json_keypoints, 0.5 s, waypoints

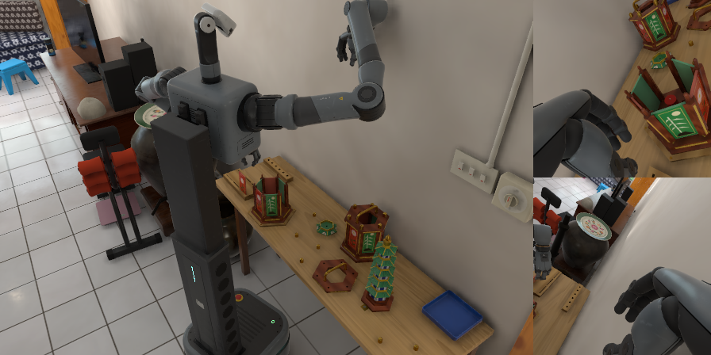R 520 -221 750, 1 -1 -100, 40 92 0, 38, tips 17 20 123, 26 74 125, 6 74 124, -13 40 67. L 371 178 212, 0 -1 -100, -55 84 -1, 20, tips 16 -29 124, 25 -65 124, 6 -65 124, -13 -40 67. Base. Camera -812 -994 1345, 60 54 -59, 65 -76 -4
{"right": {"points": [518.8, -220.4, 870.5, 507.9, -247.6, 750.6, 531.1, -194.5, 750.4], "thumb": [17.1, 19.6, 123.2], "index": [26.0, 74.0, 124.5], "middle": [5.6, 74.1, 124.1], "ring": [-13.1, 40.2, 66.7]}, "left": {"points": [370.4, 179.0, 331.9, 360.0, 194.6, 211.7, 382.0, 161.3, 212.1], "thumb": [16.1, -28.7, 124.0], "index": [25.2, -65.2, 124.3], "middle": [5.6, -65.0, 124.4], "ring": [-13.1, -40.5, 66.5]}, "base": [0.0, 0.0, 0.000]}

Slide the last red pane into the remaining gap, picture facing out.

{"right": {"points": [518.8, -221.1, 870.3, 507.9, -248.5, 750.4, 531.3, -195.1, 750.2], "thumb": [17.3, 20.0, 123.2], "index": [26.5, 74.2, 124.5], "middle": [5.6, 73.3, 124.1], "ring": [-13.3, 40.0, 66.2]}, "left": {"points": [360.2, 221.8, 289.8, 345.8, 227.9, 169.2, 383.3, 213.3, 170.7], "thumb": [16.1, -28.5, 124.0], "index": [25.3, -65.6, 124.9], "middle": [5.6, -65.1, 124.4], "ring": [-13.3, -40.0, 65.8]}, "base": [-0.1, 0.0, 0.000]}
